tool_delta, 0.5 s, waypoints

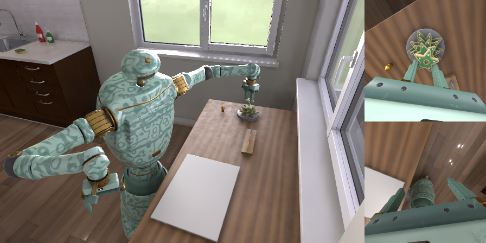R -291 722 552, -1 100 0, -96 -1 -28, 110. L 416 811 1431, 1 100 -1, 53 -1 -85, 36. Base. Camera 943, -2 56 83, 100 4 0

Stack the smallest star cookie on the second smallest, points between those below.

R500500500 L501500509500500500497
